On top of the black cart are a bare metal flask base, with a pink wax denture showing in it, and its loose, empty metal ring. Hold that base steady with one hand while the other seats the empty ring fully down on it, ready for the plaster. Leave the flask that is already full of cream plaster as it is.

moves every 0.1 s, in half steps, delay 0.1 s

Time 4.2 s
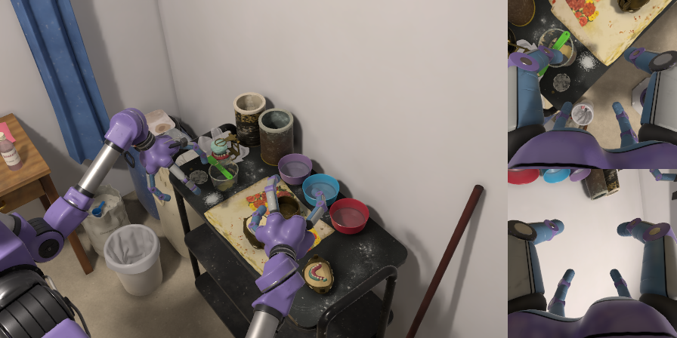C545 R507757479512513598463409517130t500422679i572500679m500572679r428500679 L426812554550587503549475417145t500585679i580500679m500420679r420500679

R503404526552512523500t500501500i492500499m500492499r508500499 L412564499493492460500
R512408516551514526500t500503500i499500500m500499500r501500500 L422564496493494460500
R518410508552516528500t500506499i492500499m500492499r508500499 L433564492493494460500
R530416499552518531500t500504500i503500500m500503500r497500500 L451564482493494460500
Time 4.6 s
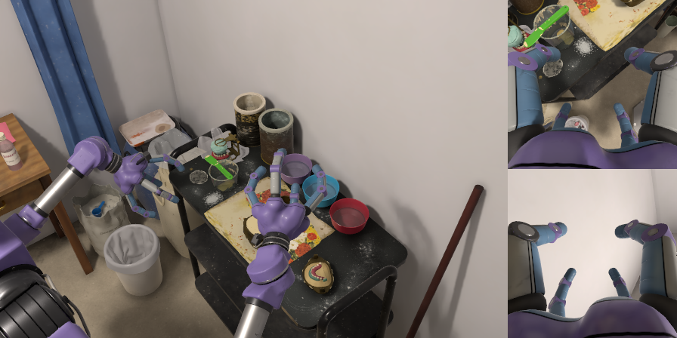C545 R509733484523476594483404480118t500429679i567500679m500567679r433500679 L408827552574567504544456421153t500586679i586500679m500414679r414500679

R537420493554518534500t500501500 L467566475493492458500
R547434485552520539500 L492568465493492458500
R555448480550520543500 L513568458493494458500
R560466480547520547500 L533562454492494461500
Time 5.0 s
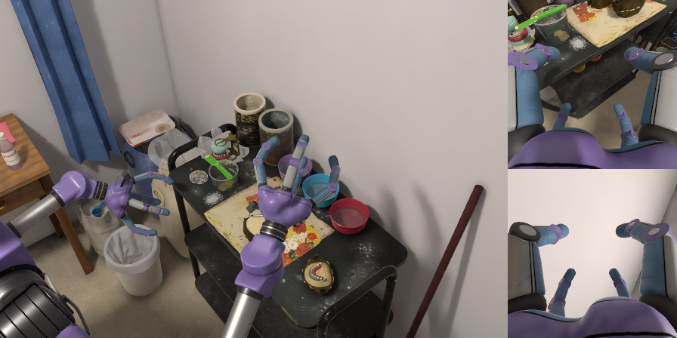C545 R520718480545454577504415447119t500430679i570500678m500569679r431500678 L406839545590543504531441426153t500586679i586500679m500414679r414500679

R563482481545520551500 L544554452492494465500
R565506484539520554500 L544544457493496472500
R563524490534518556500 L539536464494498478500
R558544502529516559500 L529526474496498484500
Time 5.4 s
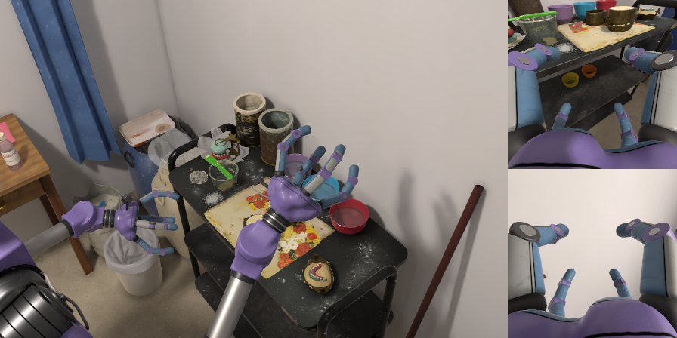C545 R532717476568456559522436426119t500430679i570500678m500570678r430500678 L414847537597524506521433429153t500586679i586500679m500414679r414500679

R553560512524512562500 L520518482499500489500
R542578522519508565500 L510510490
R532590532514506566500 L504502495499500498500
R517598543510502566500
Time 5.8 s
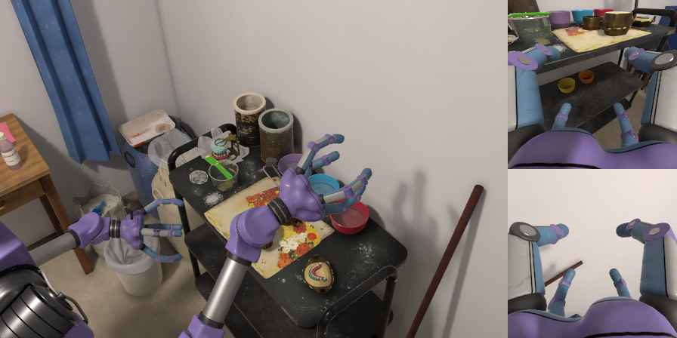C545 R544734480587487547542467415119t500430679i570500678m500570678r430500678 L418850533598517506517431430153t500586679i586500679m500414679r414500679

R504604553503498567500
R493608557497496564500
R481606559492492562500
R470604556487488562500
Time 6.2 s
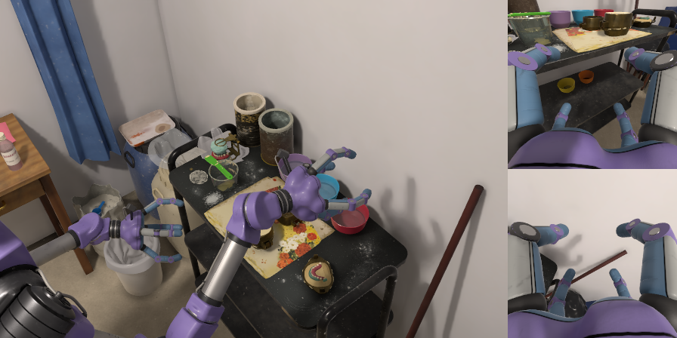C545 R543756490584523549553487416119t500430679i570500678m500570678r430500678 L418850533598518506517430430153t500586679i586500679m500414679r414500679

R461602549483486560500
R456600541479484556500
R455594530475484553500
R458588515472482552500
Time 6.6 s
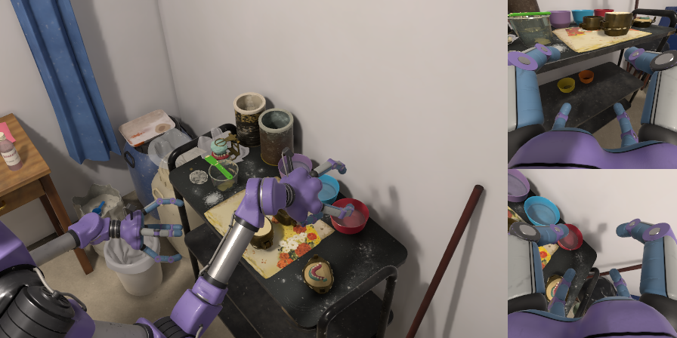C545 R532781501558564550564502423119t500430679i570500678m500570678r430500678 L418850533598518506517430430153t500586679i586500679m500414679r414500679

R461584499468482550500
R471578477467482546500
R479570459465482543500
R493560439464484539500
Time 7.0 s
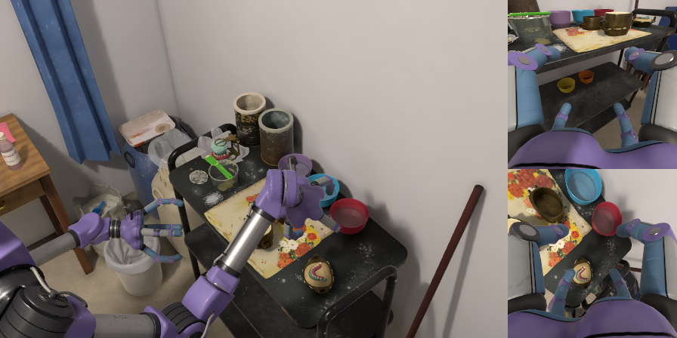C545 R525797499530587540572507430119t500430679i570500678m500570678r430500678 L418850533598518506517430430153t500586679i586500679m500414679r414500679

R504552429465486536500
R512540424468490529500
R519530427473494525500
R516524447481496515500
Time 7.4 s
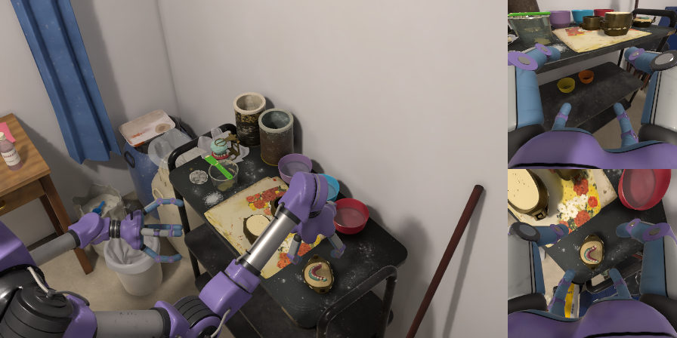C545 R525808482504598517576508436119t500430679i570500678m500570678r430500678 L418850533598518506517430430153t500586679i586500679m500414679r414500679

R510522476
R503530489497500502500
R502542492497500502500
R503554489497500502500
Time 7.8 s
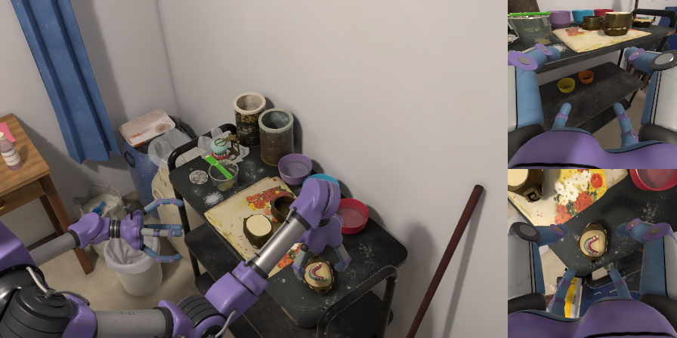C545 R526813478500599513577508436119t500430679i570500678m500570678r430500678 L418850533598518506517430430153t500586679i586500679m500414679r414500679

R503554489497500502500
R503544489
R502528495500500500500
R501514497500500500500
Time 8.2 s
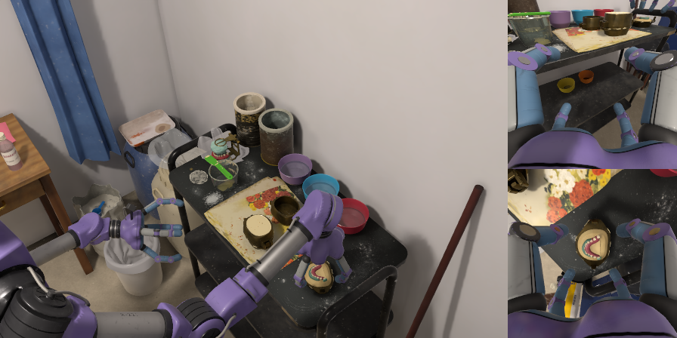C545 R526824476499599511577508436119t500430679i570500678m500570678r430500678 L418850533598518506517430430153t500586679i586500679m500414679r414500679

R500506500
hold
R500500500
Rt500501500i499500500m500499500r501500500
R501506502499500503500
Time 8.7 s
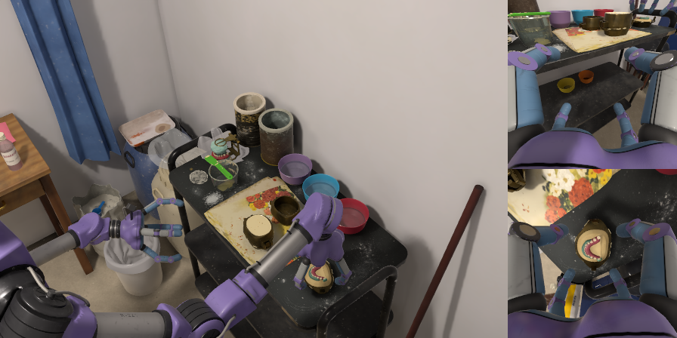C545 R526825476499599511577508436119t500430679i570500678m500570678r430500678 L418850533598518506517430430153t500586679i586500679m500414679r414500679

R502514503496500505500
R502526503492500507500
R503534505492502507500
R502540503
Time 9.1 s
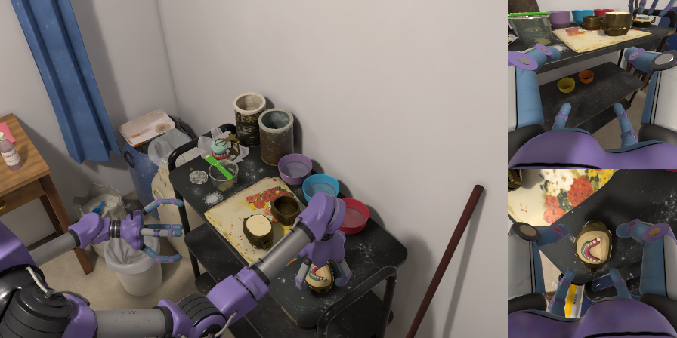C545 R527828476495600508576509436118t500431679i569500678m500569679r431500678 L418850533598518506517430430153t500586679i586500679m500414679r414500679

R501538502498500501500
R499532498
R500522500
R500512500
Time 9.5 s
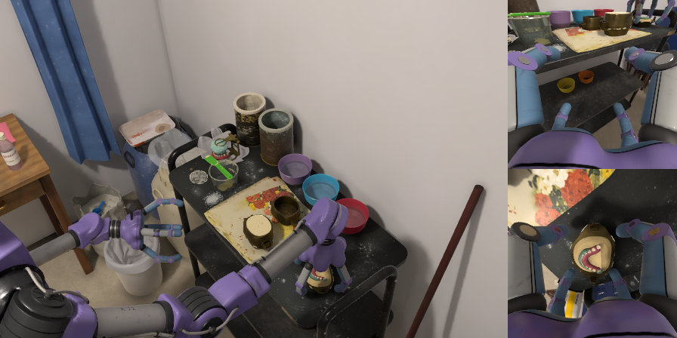C545 R527836476493600506576509435118t500431679i569500678m500569679r431500679 L418850533598518506517430430153t500586679i586500679m500414679r414500679

hold
Rm501500501
hold
R498504501t500502500i498500500m501498501r502500500
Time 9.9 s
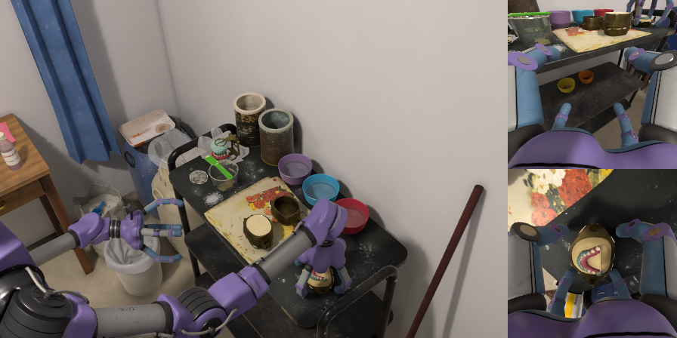C545 R527837476494600505576508435117t500431679i569500678m499568678r431500679 L418850533598518506517430430153t500586679i586500679m500414679r414500679

Rt500512500i488500500m501488500r512500500
Rt500512500
Rt500512500i488500500m501488500r512500500
Rt500501500i498500500m500498500r502500500
Rt500505499i493500499m500493499r507500499
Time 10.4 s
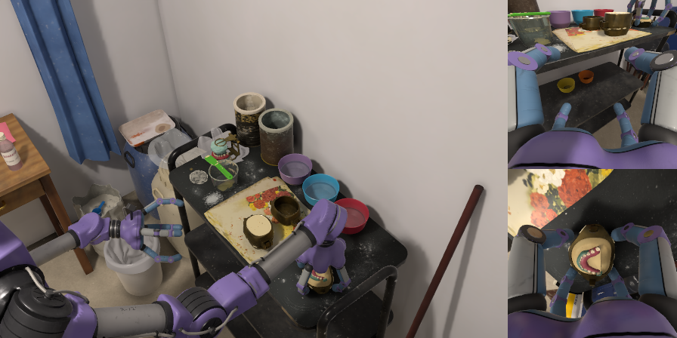C545 R527837477494600505576508435096t500443679i558500679m500558678r442500679 L418850533598518506517430430153t500586679i586500679m500414679r414500679

Rt500508497i487500497m500487497r512500497
Rt500513497i481500496m500482496r518500496
Ri483500496
R498494501
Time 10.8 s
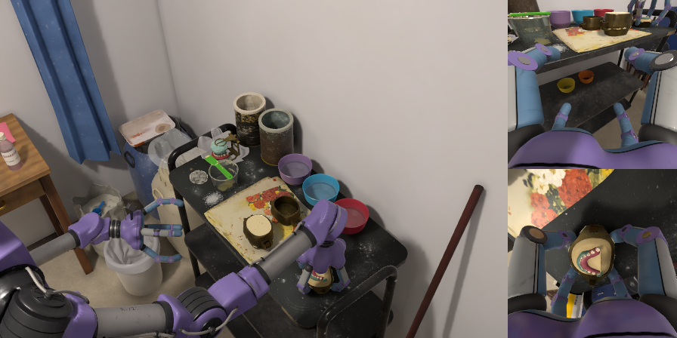C545 R527837477494600506576508435087t500447678i555500678m500554677r447500678 L418850533598518506517430430153t500586679i586500679m500414679r414500679

R498486501
R500472500
R502460499i485499496 L500500500
R503458501
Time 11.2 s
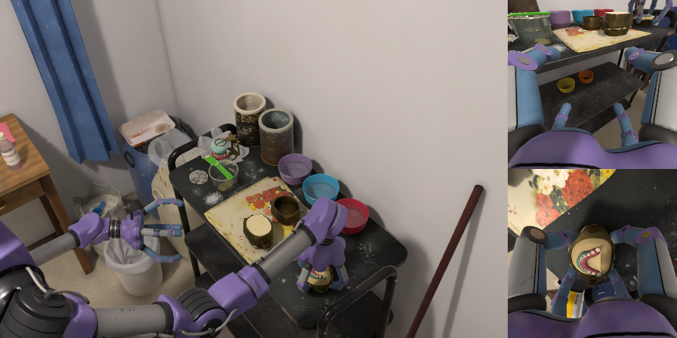C545 R527833476494600506576509435087t500447678i554501678m500554678r447500678 L418850533598518506517430430153t500586679i586500679m500414679r414500679

R503466501
R500480500
R500490500
hold
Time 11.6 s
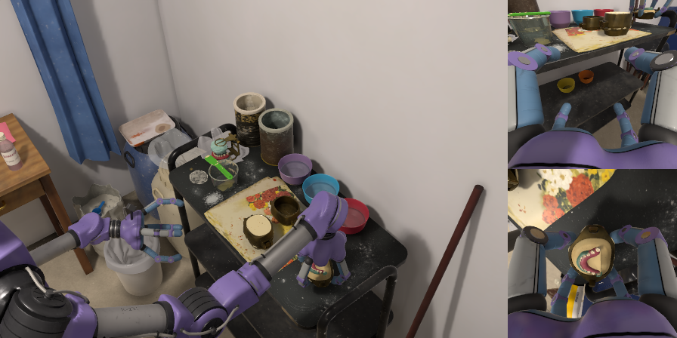C545 R527829477494600506576509435087t500447678i554501678m500554678r447500678 L418850533598518506517430430153t500586679i586500679m500414679r414500679

hold
R497490502500498500500
R491480508500496500500
R484468516500494500500
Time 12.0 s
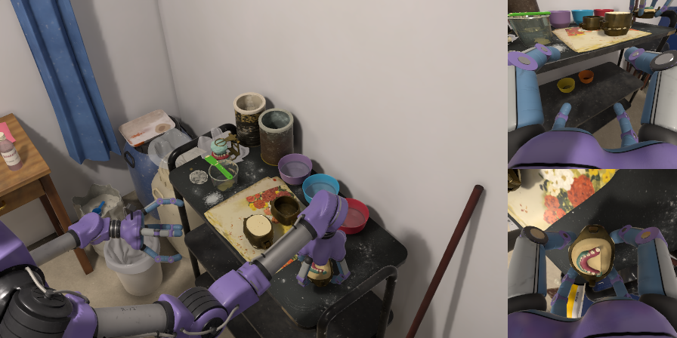C545 R526828477494600506576509436087t500447678i554501678m500554678r447500678 L418850533598518506517430430153t500586679i586500679m500414679r414500679

R474460524500490500500
R462452535500482500500
R450452546498476501500
R438456560498472501500i485498496m499486497r514501496
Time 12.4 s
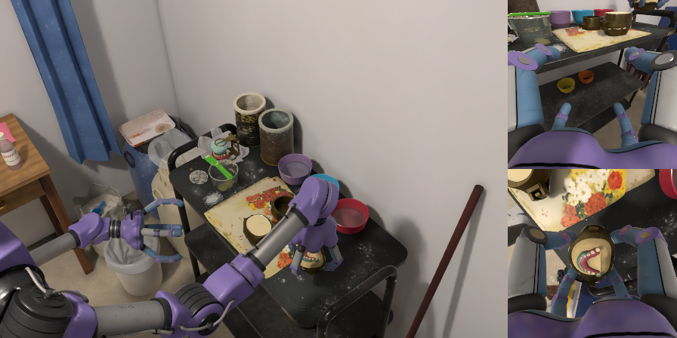C545 R520820483493600505583509444087t500447678i554501678m500554678r447500678 L418850533598518506517430430153t500586679i586500679m500414679r414500679

R426462569499468503500
R416472575499462503500
R412482580499460503500
R409490583498458504500
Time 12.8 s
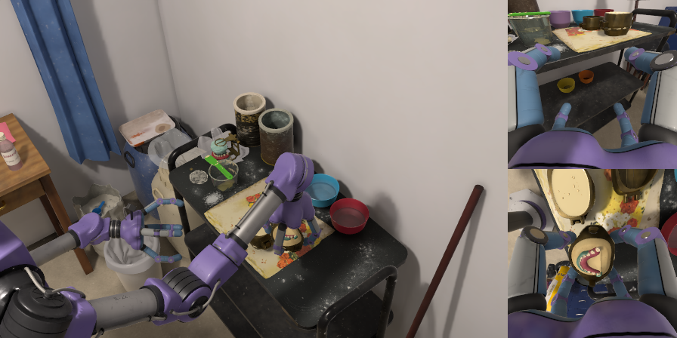C545 R503813497492600503594509467087t500447678i554500678m500554678r447500678 L418850533598518506517430430153t500586679i586500679m500414679r414500679

R410492585499458503500
R409496583499456503500
R410500581500456504500
R414504579502458503500
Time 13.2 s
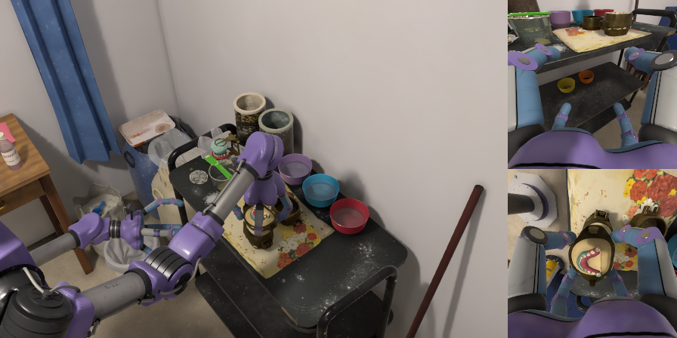C545 R484812515489599499599511498087t500447678i554500678m500554678r447500678 L418850533598518506517430430153t500586679i586500679m500414679r414500679

R419510576502460503500
R427518566502464503500
R438526558502470503500
R451538544504480502500
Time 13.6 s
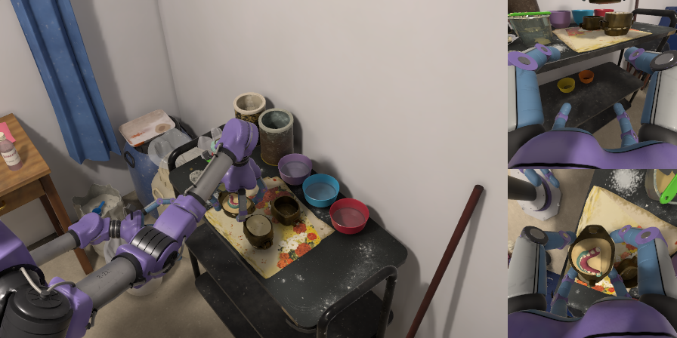C545 R467816530487599496595513527087t500447678i554500678m500554678r447500678 L418850533598518506517430430153t500586679i586500679m500414679r414500679

R462546535503486501500
R474552524
R483552519
R490548510
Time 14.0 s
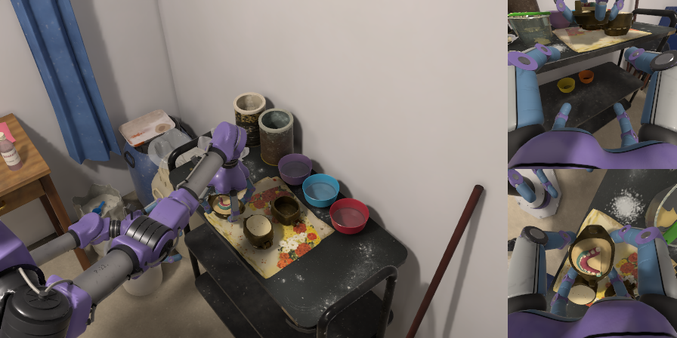C545 R459826536487599495592514535087t500447678i554500678m500554678r447500678 L418850533598518506517430430153t500586679i586500679m500414679r414500679

R495542507
R498530505
R499520503
R498512501
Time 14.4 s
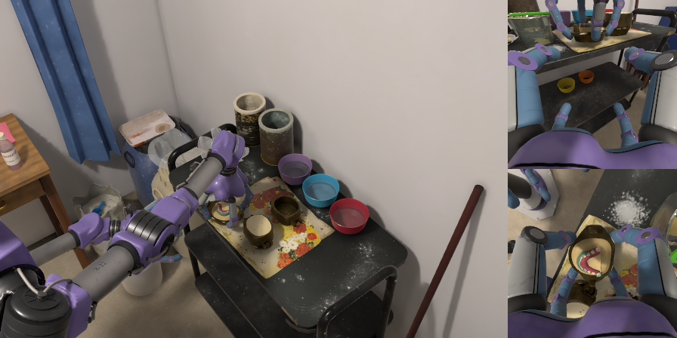C545 R458835538487599495593514535087t500447678i554500678m500554678r447500678 L418850533598518506517430430153t500586679i586500679m500414679r414500679

R501506502
Rt500513497i482500496m500483496r517500496
hold
hold
